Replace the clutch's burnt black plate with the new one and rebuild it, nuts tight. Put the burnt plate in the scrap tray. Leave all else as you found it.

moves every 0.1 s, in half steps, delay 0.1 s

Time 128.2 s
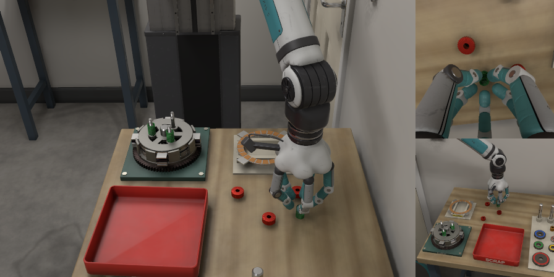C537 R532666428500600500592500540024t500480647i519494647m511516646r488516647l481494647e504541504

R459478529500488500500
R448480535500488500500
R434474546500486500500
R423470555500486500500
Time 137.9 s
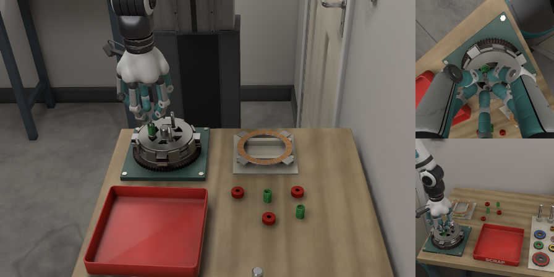C537 R459651479500600500600500495024t500480646i519494646m512516646r488516647l482494646e467500530

R500532503
R500530503
R500522503t500501500i499501500m499499500r502498500l501501500
R499512501t500504500i496502500m498496500r504496500l504502500
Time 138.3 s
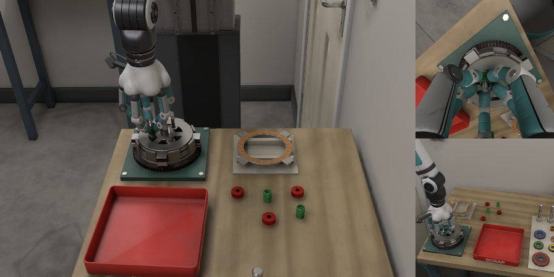C537 R459657479500600500600500495024t500481646i519494646m512516646r488516647l482494646e466504525

R499502501
Rt500504500i496501500m497496500r503495500l505502500
R500498503500498500500t500504500i495501500m497496500r503495500l505501500
R499498501t500505500i495501500m497496500r502497499l505501500
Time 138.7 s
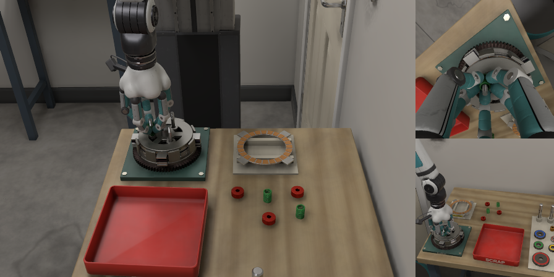C537 R459658479500600500600500496015t500485647i515495647m509513647r491512648l486496647e466504525

Rt500502499i497501498m498498498r503496497l503501498
Rt500506496i491503494m495493494r506492493l508503494
Rt500509493i486504490m491488490r510487490l514505490
R500496503t500511493i485505490m491488491r510487490
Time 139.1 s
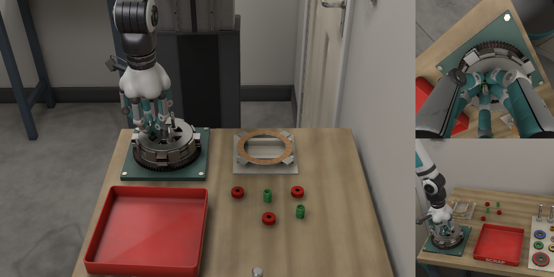C537 R459658479500600500600500496012t500485647i515495646m509512646r492511647l487496646e466504525

R500480503t500510494i486504491r509487491
R499462501i486504492
R499444501
R500436503
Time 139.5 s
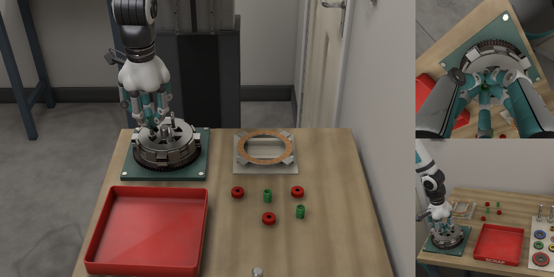C537 R459652479500600500600500496011t500486646i514496646m508511646r492510646l488496646e467502528

R504446496
R512464487
R521482476
R526496469
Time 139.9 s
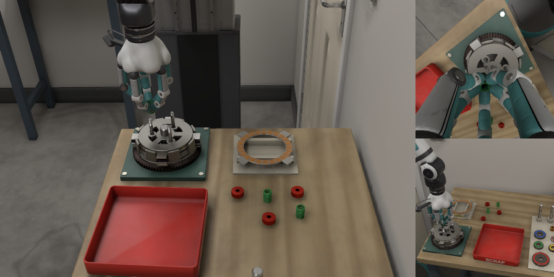C537 R462642476500600500600500496011t500486646i514496646m508511646r492510646l488496646e469497535

R535504461
R544508453
R555514441
R561518433
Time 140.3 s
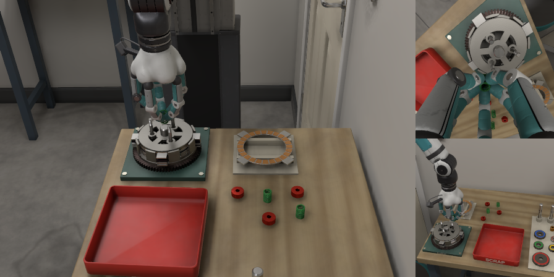C537 R470644466500600500600500496011t500486646i514496646m508511646r492510646l488496646e472500530

R561526430499502499500i486503492m493488493r510488492
R561532433
R561536433
R561536433
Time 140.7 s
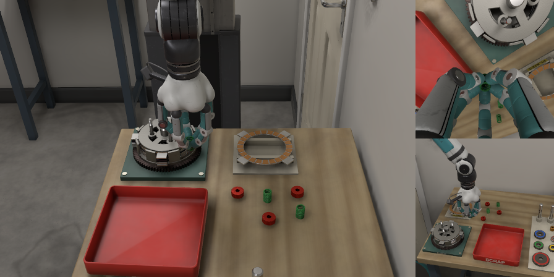C537 R485651448500600500600500495011t500486646i514495646m509511646r493510647l488496646e480512516

R559536434
R556536437
R547530445
R539524457
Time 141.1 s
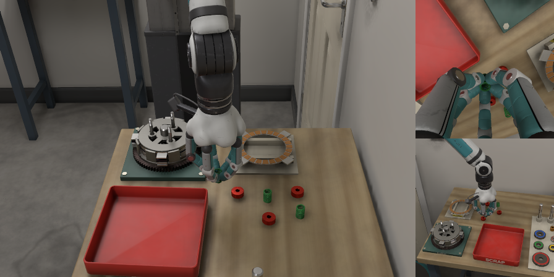C537 R498660434500600500600500495011t500486646i514495646m509511646r493510647l488496646e487526507

R530524465
R526528472
R515536484
R504542496
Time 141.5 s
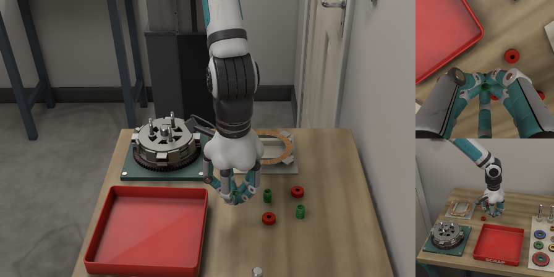C537 R504665428500600500600500495011t500486646i514495646m509511646r493510647l488496646e489533503

R500536500
R499524501t500507496i489503494m494491494r507490493l510503494
R497510503500500500500t500502499i496501498m498497498r502497498l503501498
Rt500499500i501500500m500501500r500501500l499500500
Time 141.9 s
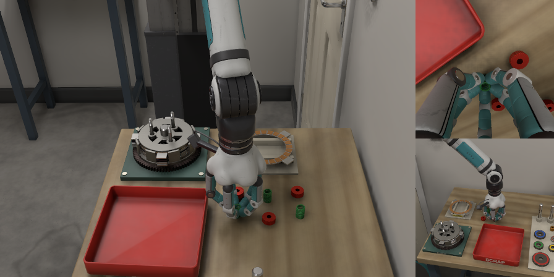C537 R504673427500600500600500495012t500485646i515495646m509511646r492510647l487496646e490540501

Rr500501500
R499498501500498500500t500499500m501501500r500501500
Ri501500500r500501500l499500500
Rt500497499i503499499m502502499r498502499l497499499
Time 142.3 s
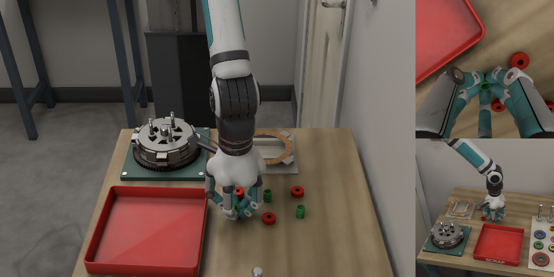C537 R504673427500600500600500496016t500484646i516495646m510513647r492512647l486496646e490540501

Rr498502499
Rt500498500i502499500l497499500
Rm501502501r498503500
Rt500499501l498499501
R499494501
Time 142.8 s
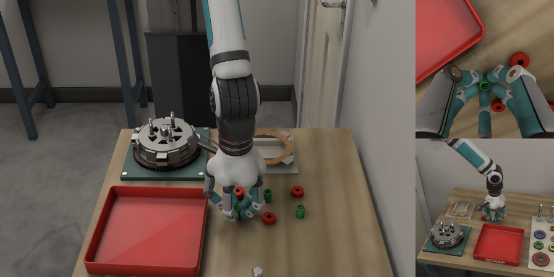C537 R504673427500600500600500496021t500481646i519494646m511515646r490514646l483495646e490540501

R497480503
R495466507
R486462518
R476464527
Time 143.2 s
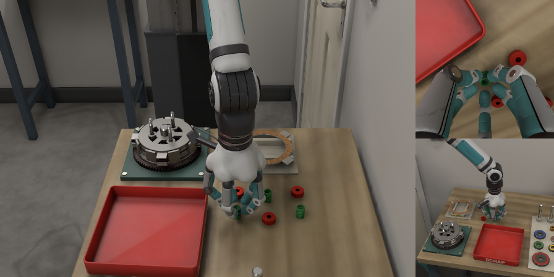C537 R504669427500600500600500496023t500481646i519494646m512516647r489516646l482494646e490537502

R468468536
R463472543
R453468555
R442462565
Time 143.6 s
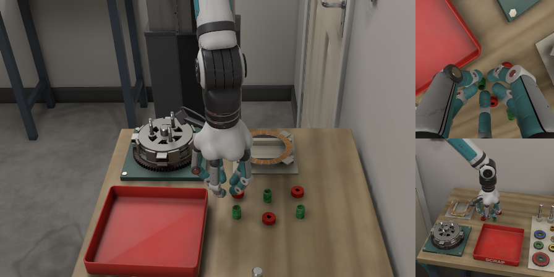C537 R496662436500600500600500496023t500481646i519494646m512516647r489516646l482494646e485524508

R436458570
R436458573
R437460574
R436464573500502500500
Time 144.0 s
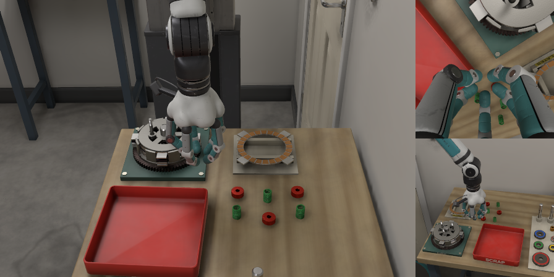C537 R483653452500600500600500496023t500481646i519494646m512516647r489516646l482494646e478510519

R433472575
R432480577
R435488574
R439496570
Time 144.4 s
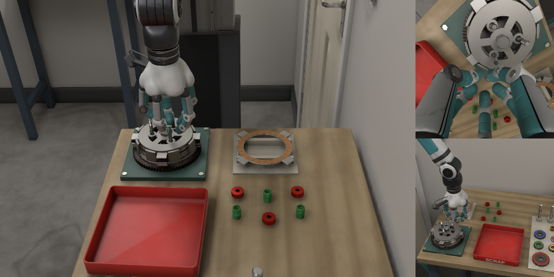C537 R469647468501600499600499495023t500481646i519494646m512516647r489516646l482494646e471501529

R453498555
R468498536
R485498519
hold
